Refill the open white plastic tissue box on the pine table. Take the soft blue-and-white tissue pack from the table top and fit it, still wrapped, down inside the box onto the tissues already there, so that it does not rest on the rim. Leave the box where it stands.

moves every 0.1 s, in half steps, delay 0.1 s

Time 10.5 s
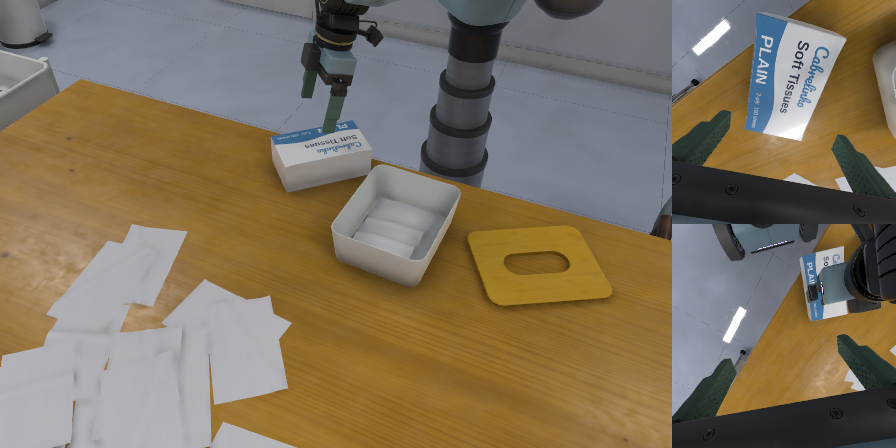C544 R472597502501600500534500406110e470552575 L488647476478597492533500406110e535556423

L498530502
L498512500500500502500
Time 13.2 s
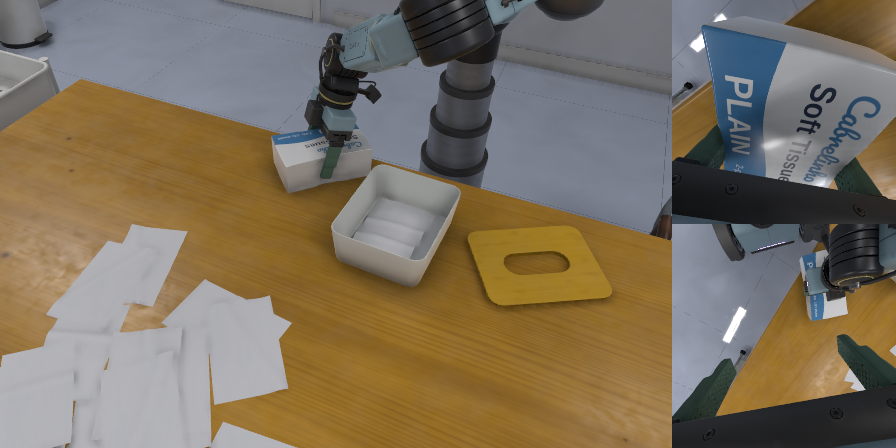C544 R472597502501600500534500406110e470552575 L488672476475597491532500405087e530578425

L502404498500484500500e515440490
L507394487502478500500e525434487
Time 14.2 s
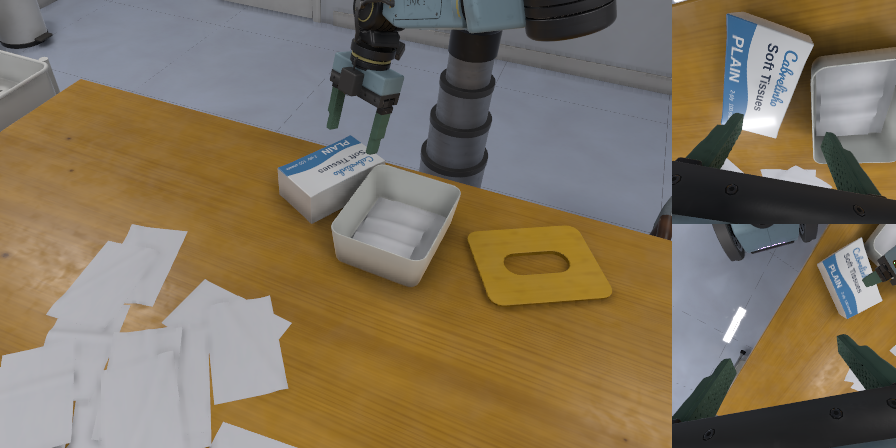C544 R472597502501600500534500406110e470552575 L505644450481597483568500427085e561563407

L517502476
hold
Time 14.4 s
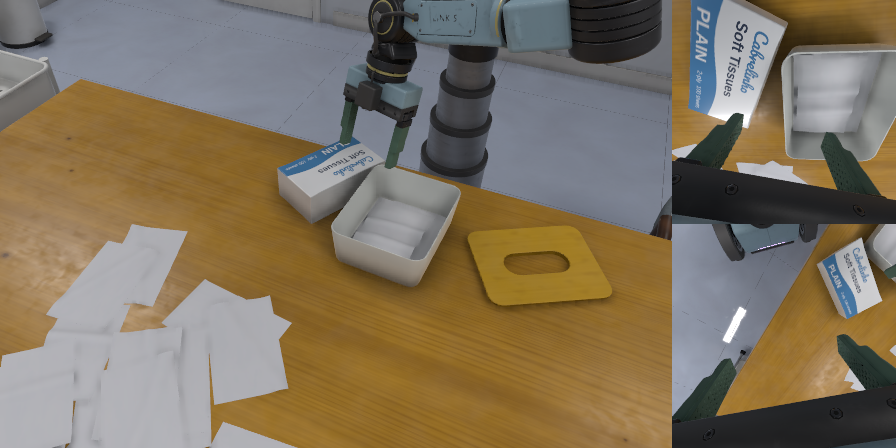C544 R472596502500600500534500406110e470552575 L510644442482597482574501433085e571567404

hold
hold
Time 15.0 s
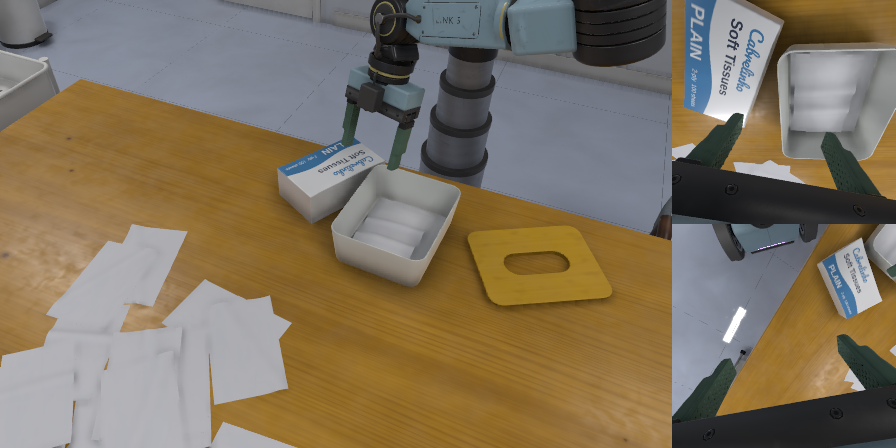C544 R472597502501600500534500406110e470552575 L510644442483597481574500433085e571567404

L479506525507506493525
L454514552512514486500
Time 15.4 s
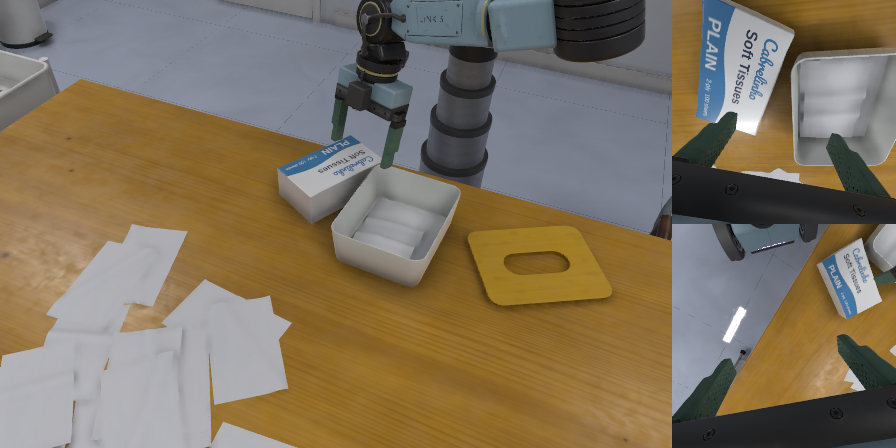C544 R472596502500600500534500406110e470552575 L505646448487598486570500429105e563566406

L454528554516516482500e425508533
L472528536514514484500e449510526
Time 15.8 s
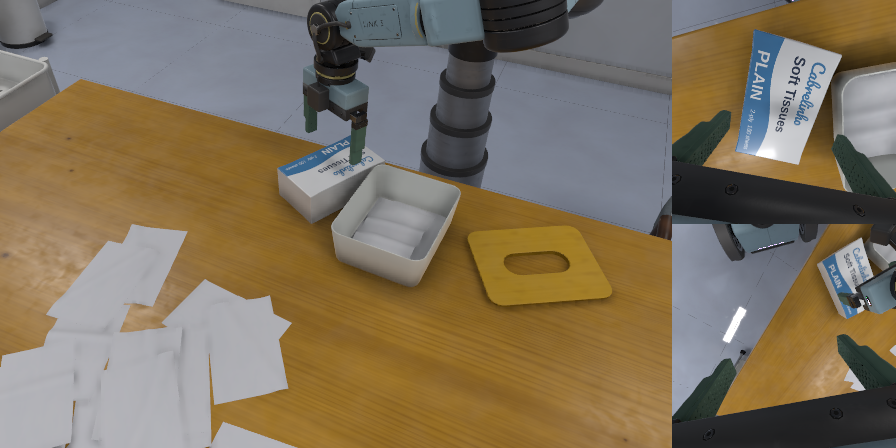C544 R472597502500600500534500406110e470552575 L495652459499600499562500421110e547568413

L500500500
hold
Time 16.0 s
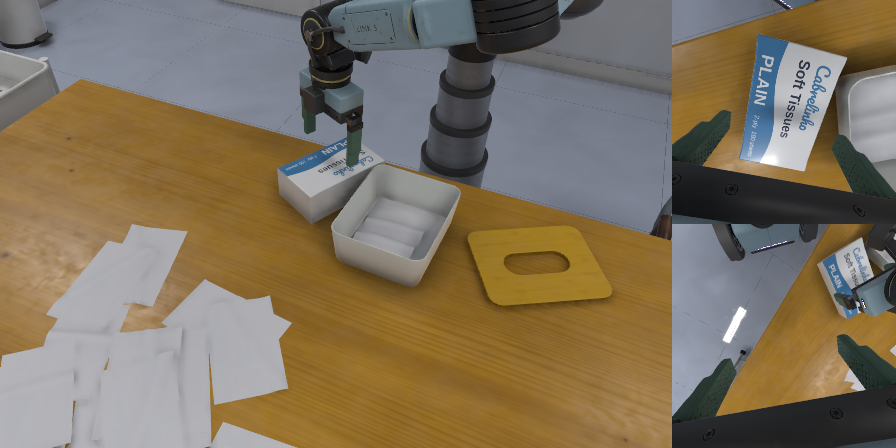C544 R472597502501600500534500406110e470552575 L495653460500600500561500421110e546569413

L500504500
L502522498
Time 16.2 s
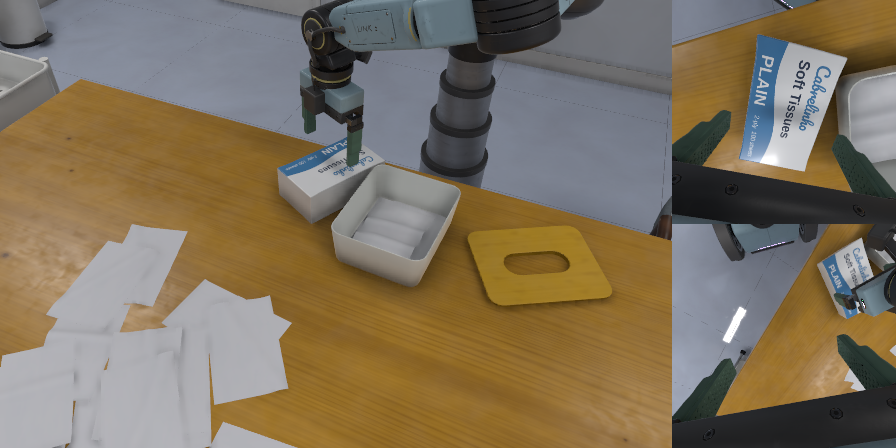C544 R472596502501600500534500406110e470552575 L495653460500600500561500421110e546569413

L504544498498502500500
L502554498
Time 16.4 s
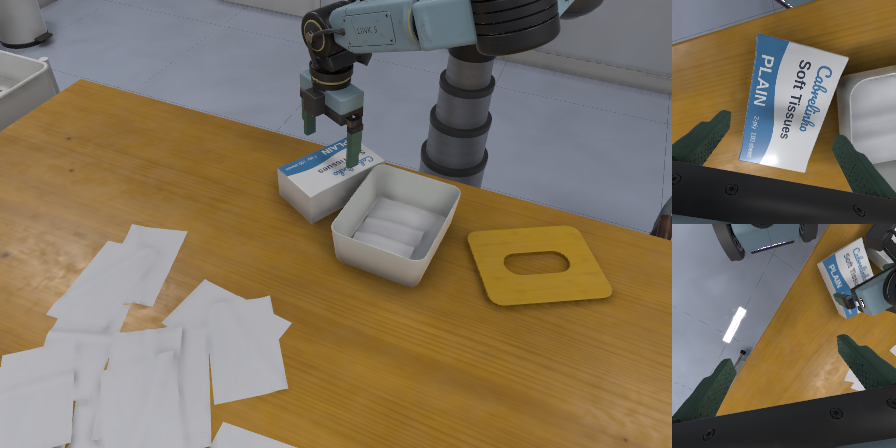C544 R472596502501600500534500406110e470552575 L495655460500600500561500421110e546570413

L500556500
L500558500
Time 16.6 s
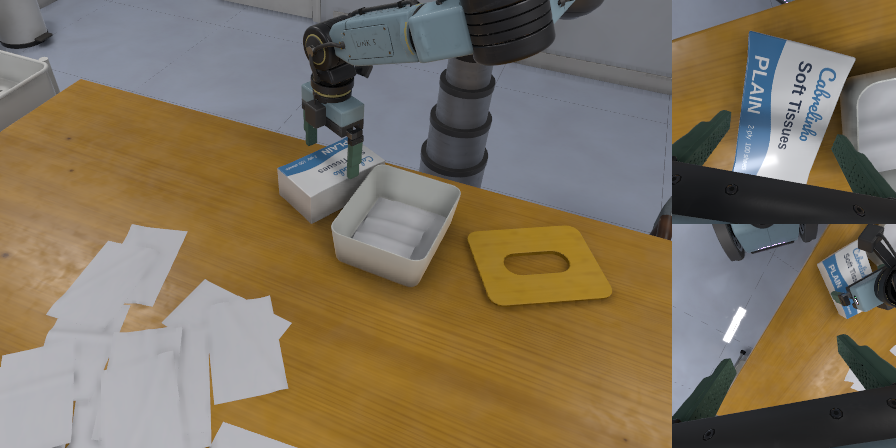C544 R472597502501600500534500406110e470552575 L495661460500600499560500420110e544573414

L500560500e485526510
L500546500
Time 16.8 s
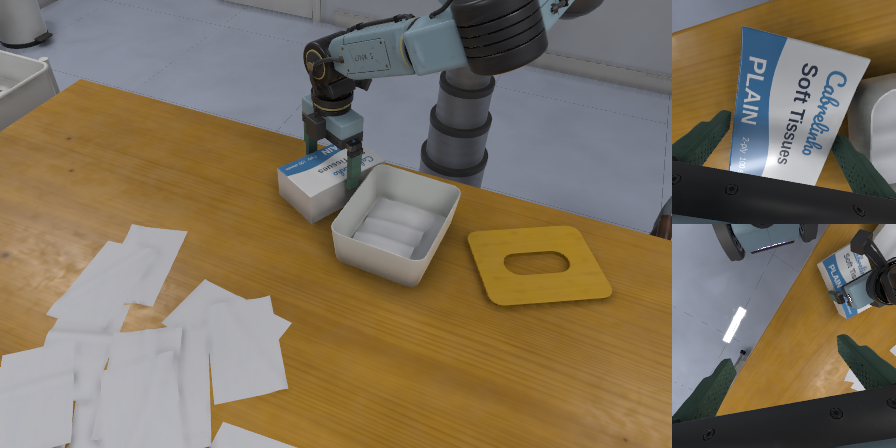C544 R472597502501600500534500406110e470552575 L495667460500600499560500420110e543576414

L500526500
L500510498
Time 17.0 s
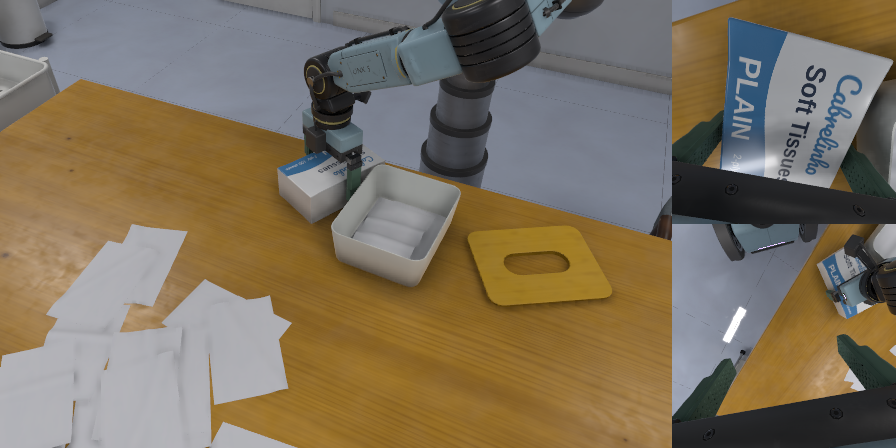C544 R472596502500600500534500406110e470552575 L495672460500600500560500420110e542579415

hold
L500500500
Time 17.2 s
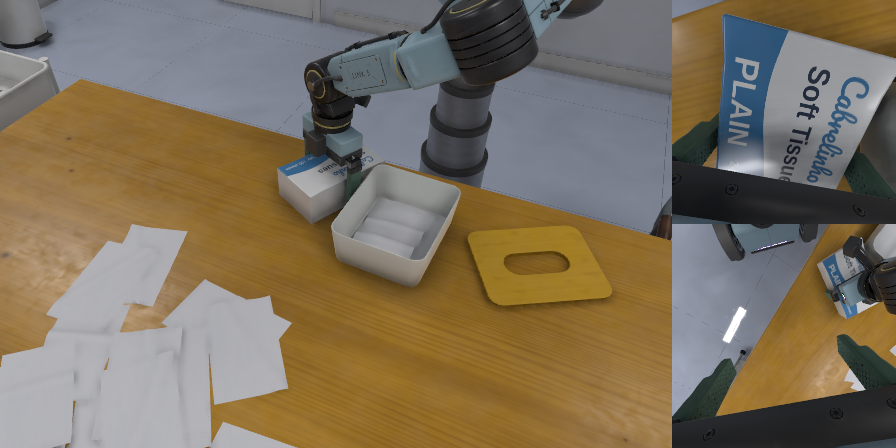C544 R472597502500600500534500406110e470552575 L495674460500600499560500420110e541579416

L500500500500500500475
hold
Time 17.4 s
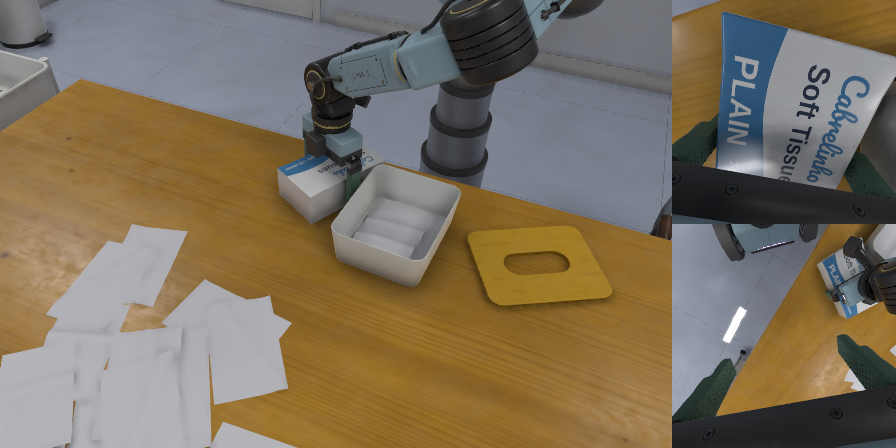C544 R472597502501600500534500406110e470552575 L495674460500600499560500420110e541579416

hold
hold
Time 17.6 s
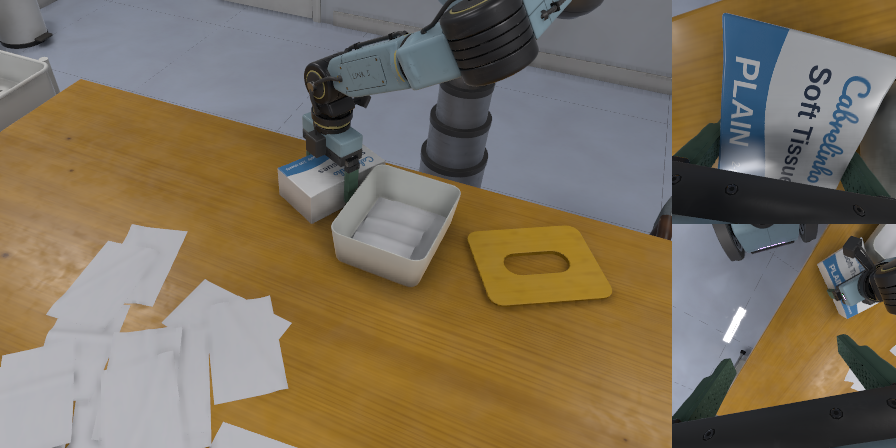C544 R472597502501600500534500406110e470552575 L495674460500600500560500420091e541579416

hold
hold
L500480500
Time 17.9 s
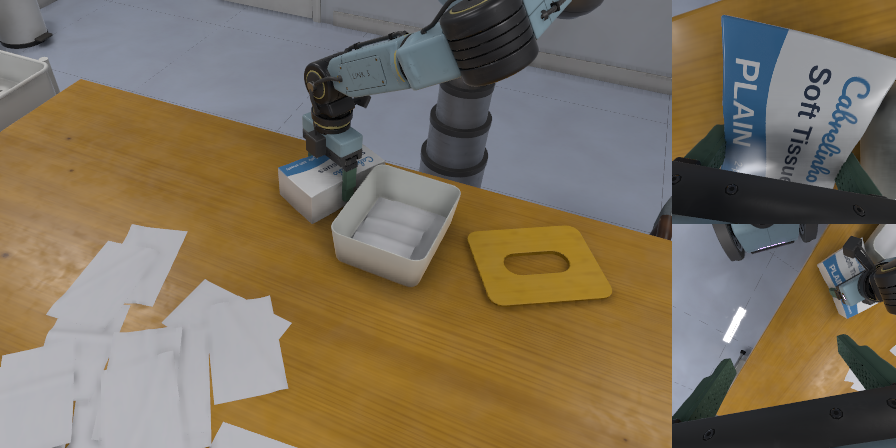C544 R472597502501600500534500406110e470552575 L495674460500600499560500420087e541579416

L500458500500498500500
L500430500500494500500
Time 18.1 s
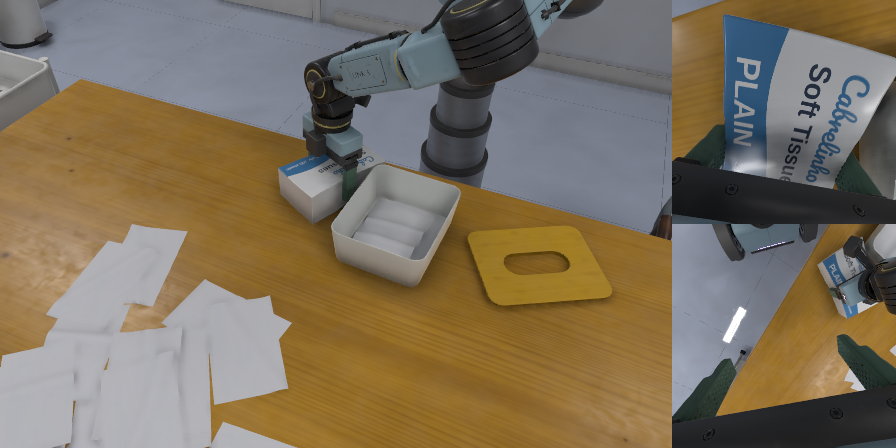C544 R472597502501600500534500406110e470552575 L495672460500600499560500420087e542579415

L502408500502490500500
L507398495502486500500e529446486
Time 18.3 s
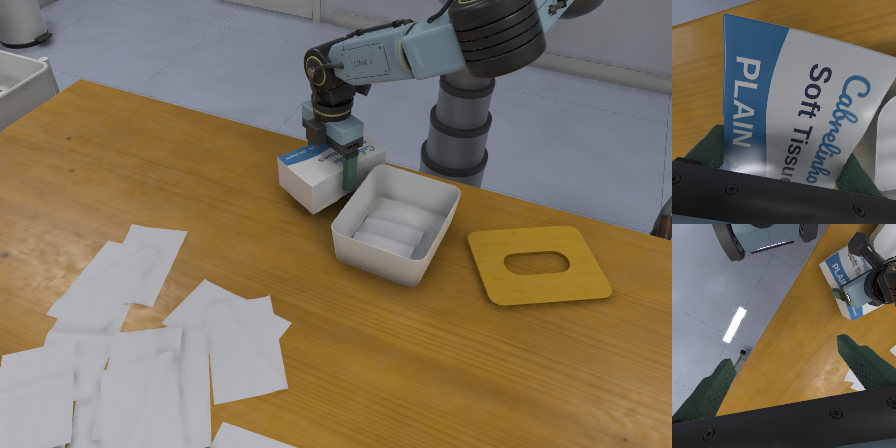C544 R472597502501600500534500406110e470552575 L495665460500600499562500421087e544575414

L512404486500482500500
L528432466500480498500
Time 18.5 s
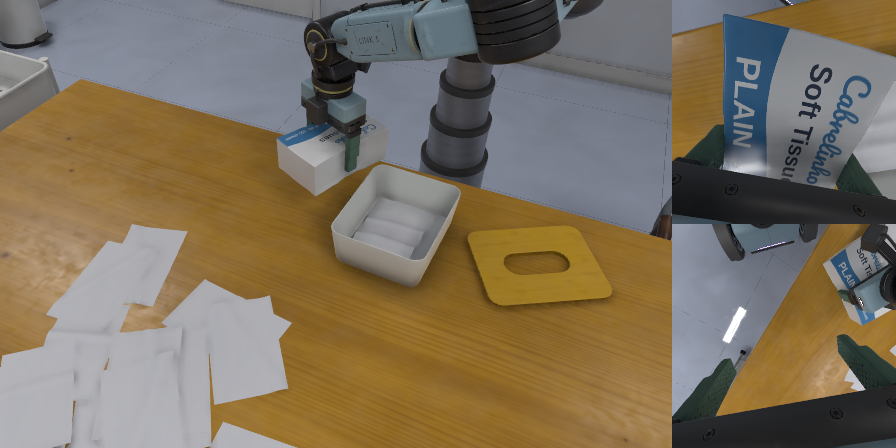C544 R472597502501600500534500406110e470552575 L496654459499600500566500425087e547570412

L545462442500482498500
L558484427500482500500
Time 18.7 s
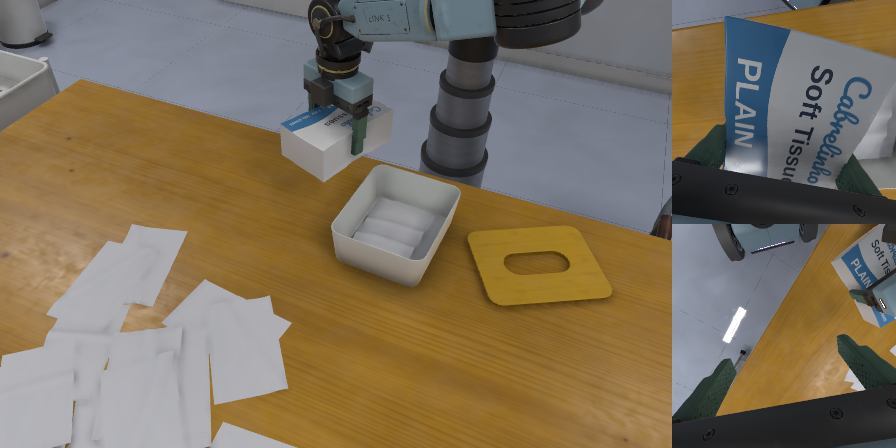C544 R472597502501600500534500406110e470552575 L498646456500600500571500430087e553566410

L563496422500482500500
L563504424502482500500
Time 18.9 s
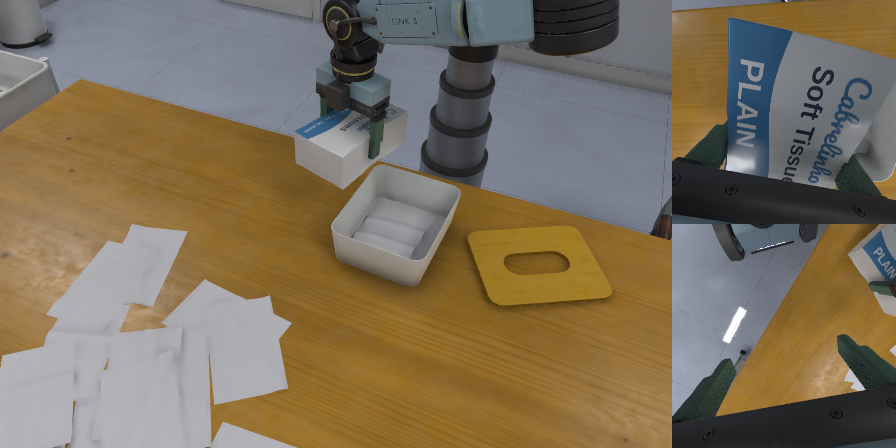C544 R472597502501600500534500406110e470552575 L505644448500600500576500435087e563566406

L561510424500482498500e597516482
L552518433500482498500e577514491
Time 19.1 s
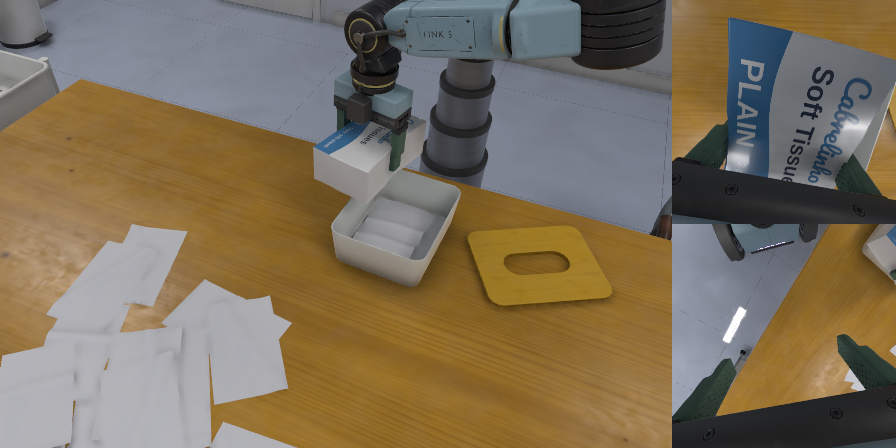C544 R472597502501600500534500406110e470552575 L512644439500600500580501440087e574569403

L540524449500482500500
L526530467500484500500
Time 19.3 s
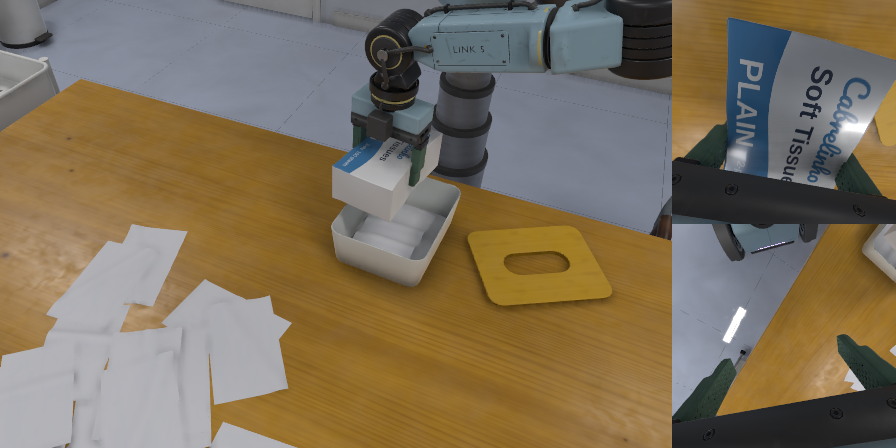C544 R472596502501600500534500406110e470552575 L518646432500600500584500446087e583570402

L514530482500488498500
L505518493
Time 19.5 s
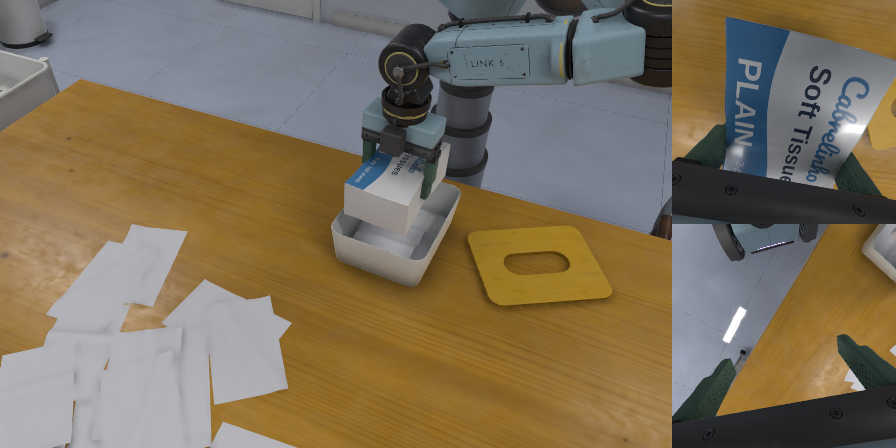C544 R472596502500600500534500406110e470551575 L521649428500600501587501451087e588572402

L500504498498498500500
hold
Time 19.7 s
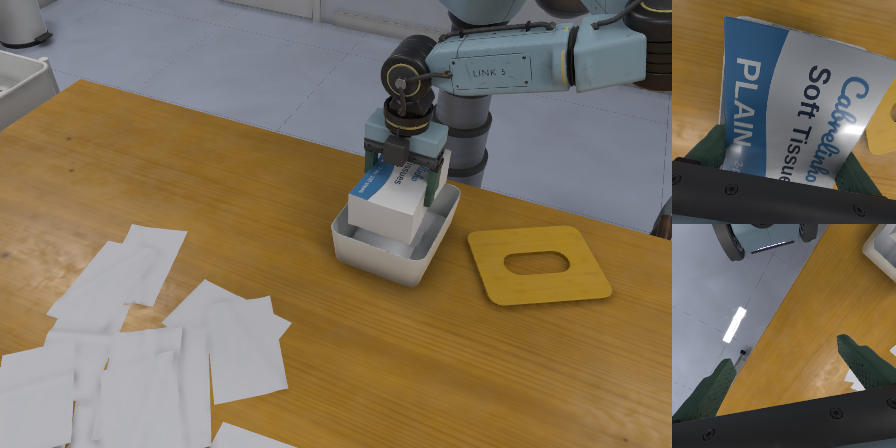C544 R472597502501600500534500406110e470552575 L522651427501600501589500454087e588573402

hold
hold
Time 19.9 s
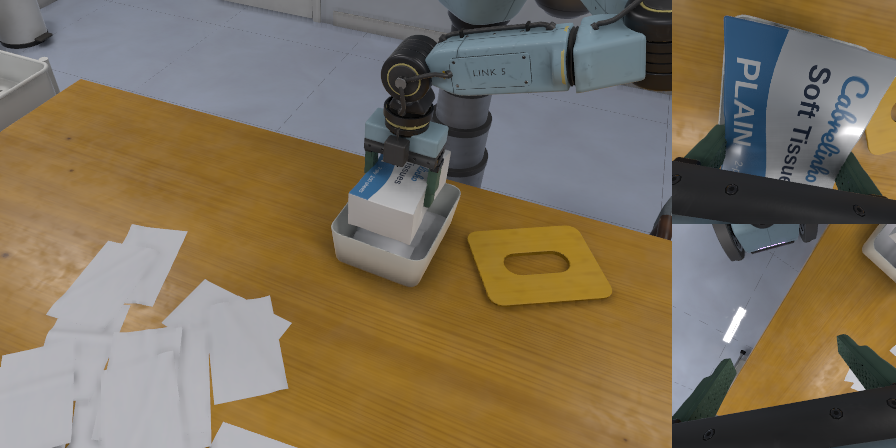C544 R472597502501600500534500406110e470551575 L522651427500600500589500454087e588573402

hold
L500514502500502502500
L500532500498502502500
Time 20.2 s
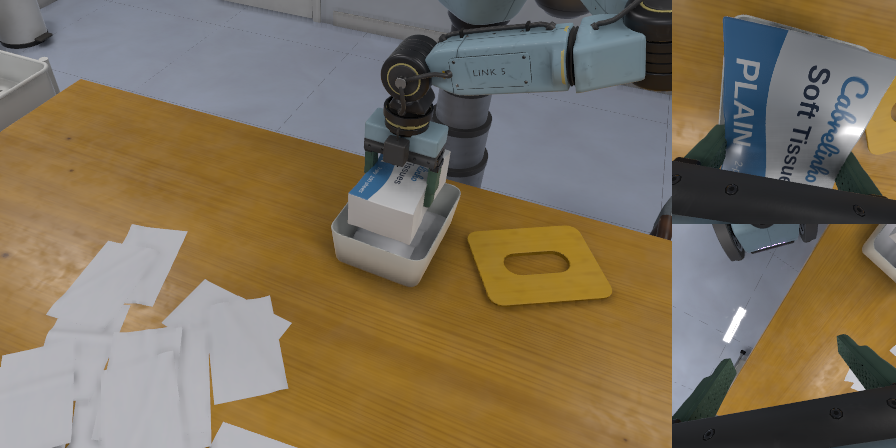C544 R472597502501600500534500406110e470551575 L521651427500600500589500454087e588573402

L500550498
L498562500
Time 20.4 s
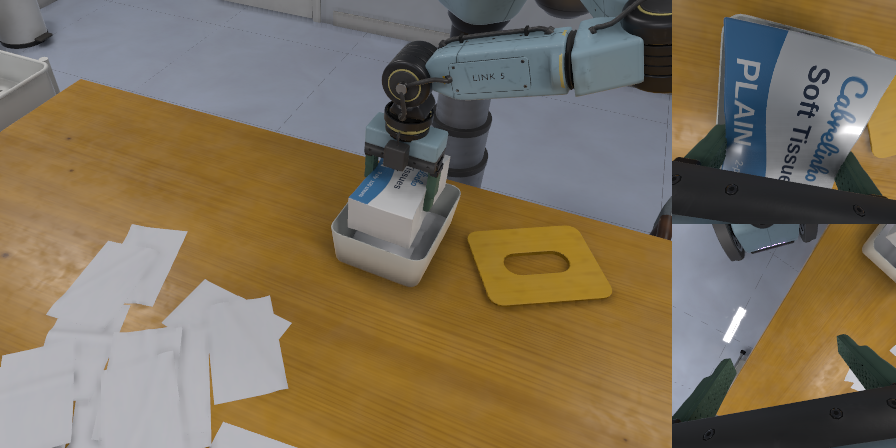C544 R472596502500600500534500406110e470551575 L522655427499600499588500453087e587574402

L500568500
L500564500
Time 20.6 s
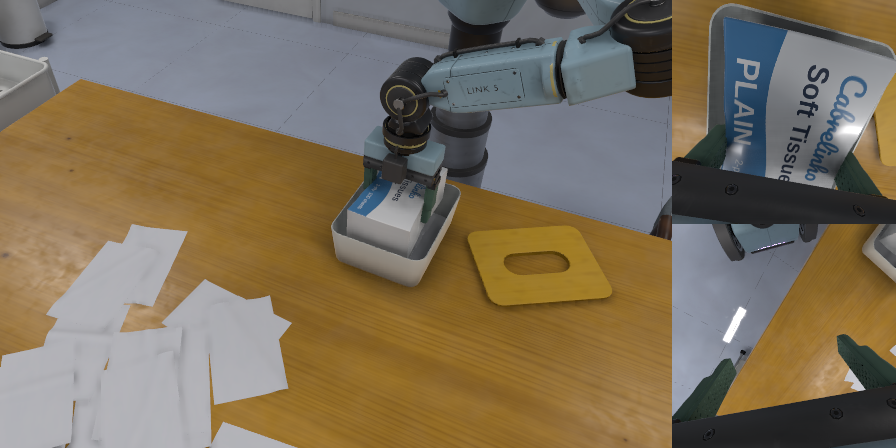C544 R472597502501600500534500406110e470551575 L521662427499600499588500453087e585575402

L500544500
L500522500
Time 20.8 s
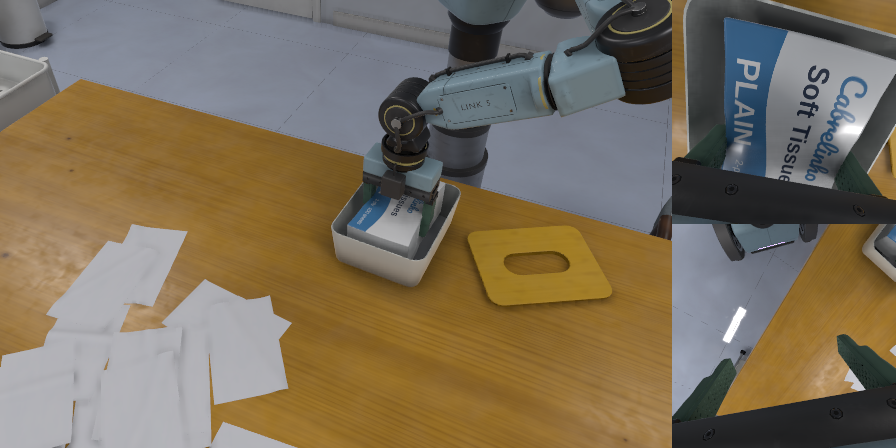C544 R472597502500600500534500406110e470551575 L521669427499600499588500453087e582577402

hold
hold
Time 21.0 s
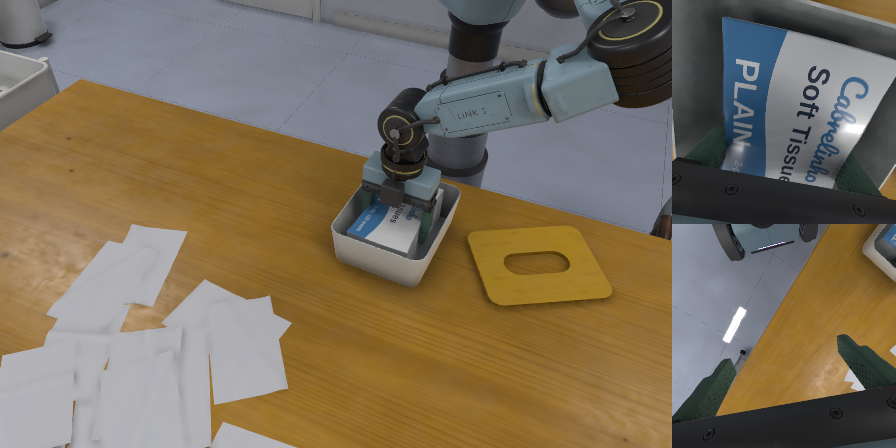C544 R472597502501600500534500406110e470551575 L521672427499600499588500453087e581578402

L500500500
hold
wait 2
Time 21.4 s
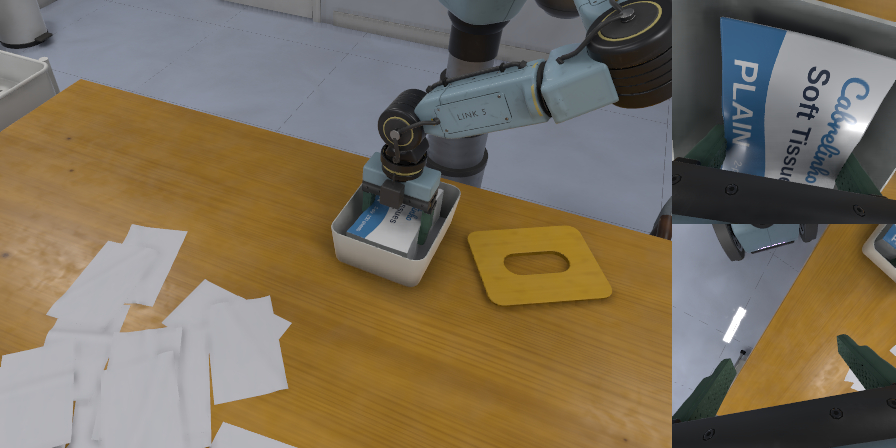C544 R472597502501600500534500406110e470551575 L521672427499600499588500453087e581578402

L500500500500500500524
hold
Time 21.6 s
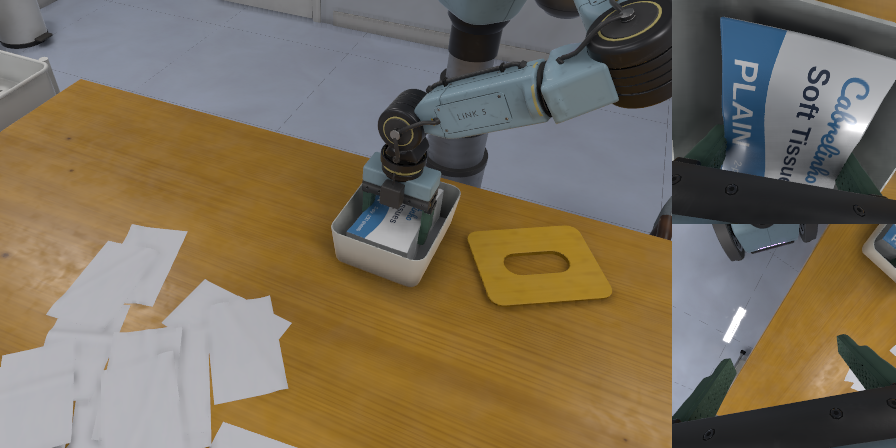C544 R472597502501600500534500406110e470551575 L521672427499600499588500453088e581578402

hold
hold
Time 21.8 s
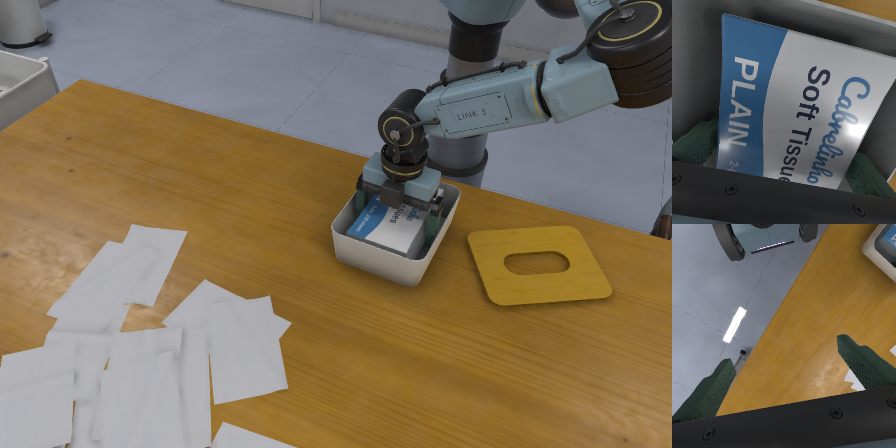C544 R472597502501600500534500406110e470551575 L521672427499600499588500453110e581578402

L500498500
L500480500
L500458500
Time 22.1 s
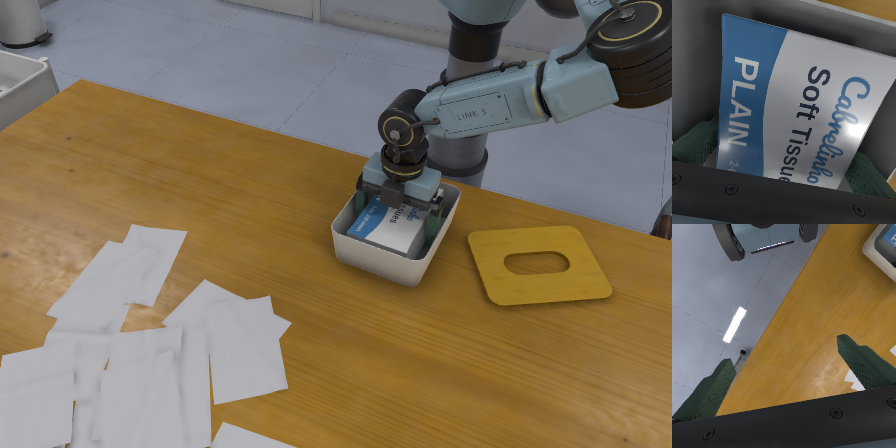C544 R472597502501600500534500406110e470551575 L521672427499600499588500453110e581578402

L500432500
L502412502
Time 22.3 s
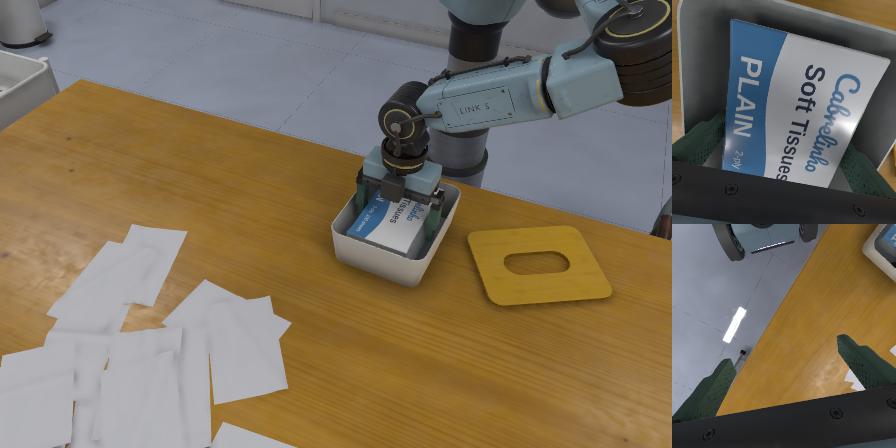C544 R472597502501600500534500406110e470551575 L521667427499600499588500453110e583577402

L502400504
L507398505
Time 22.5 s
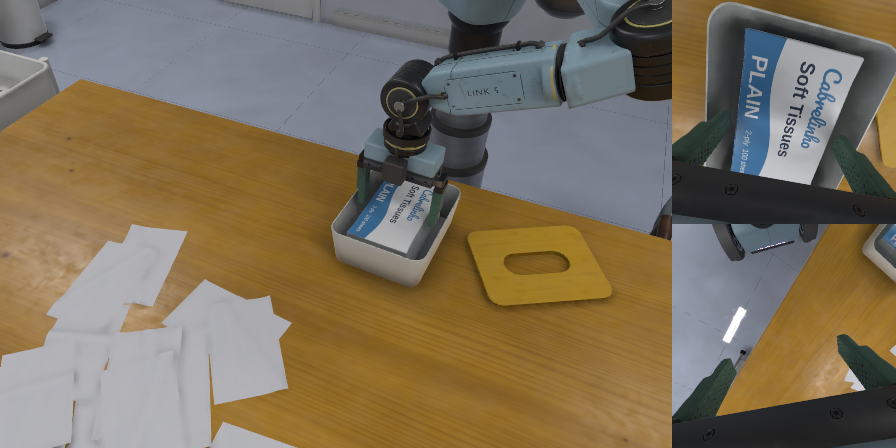C544 R472597502501600500534500406110e470551575 L521658427499600499588501453110e587575402

L516402512
L523412521
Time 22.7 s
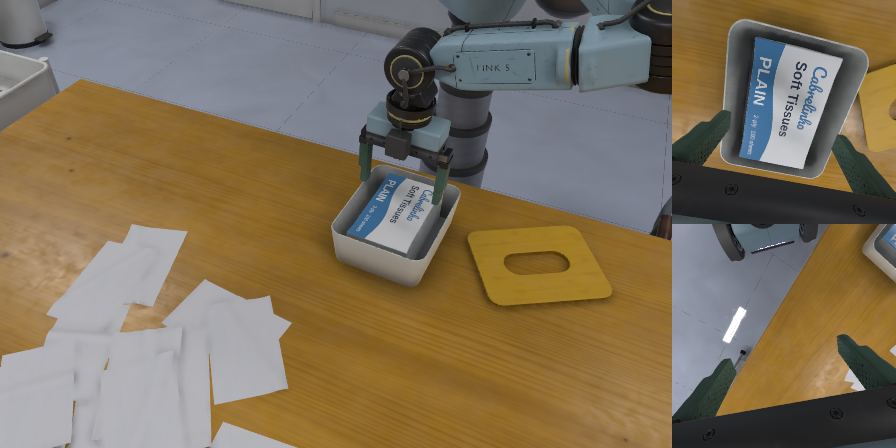C544 R472597502501600500534500406110e470551575 L522646428499600499588501453110e591573402

L527432523
L527452521
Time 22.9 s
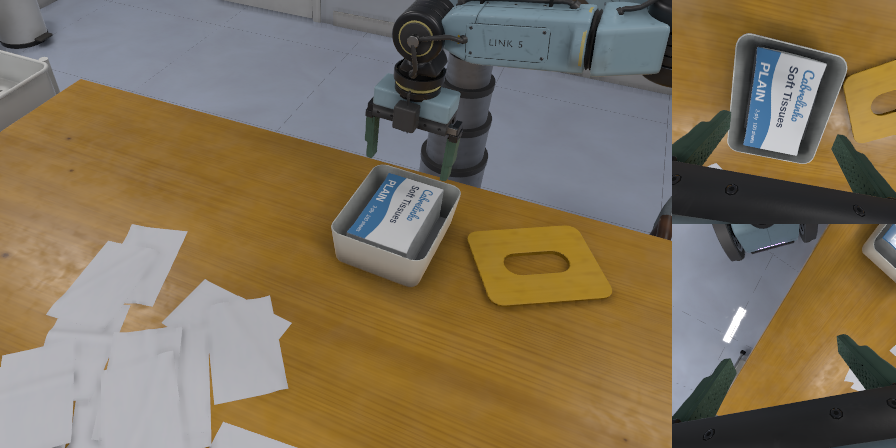C544 R472597502501600500534500406110e470552575 L524637430499600499588501453110e594572403

L516476514
L505492505
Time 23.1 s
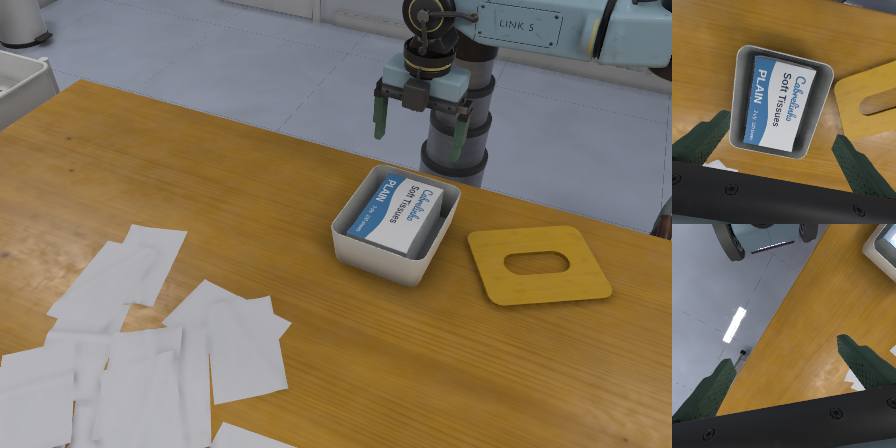C544 R472597502501600500534500406110e470552575 L527631432499600499588500453110e597572403

hold
hold
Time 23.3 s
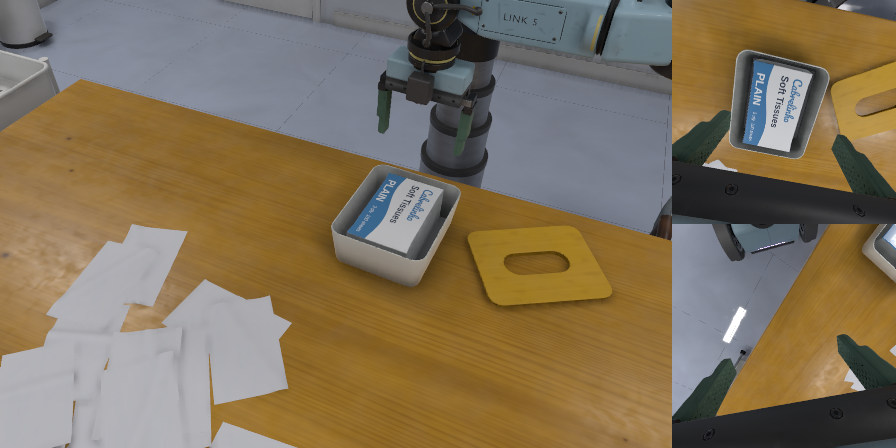C544 R472597502501600500534500406110e470552575 L528630433499600499588500453110e597572403

hold
hold
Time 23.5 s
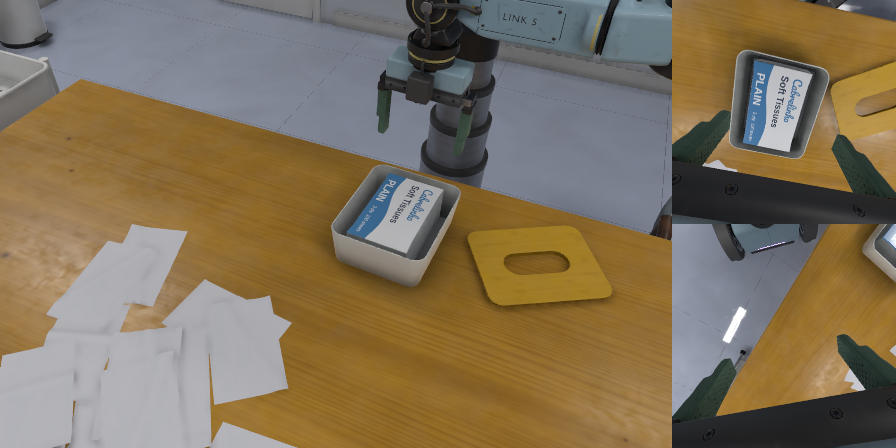C544 R472597502501600500534500406110e470551575 L528630433499600499588500453110e597572403

hold
hold
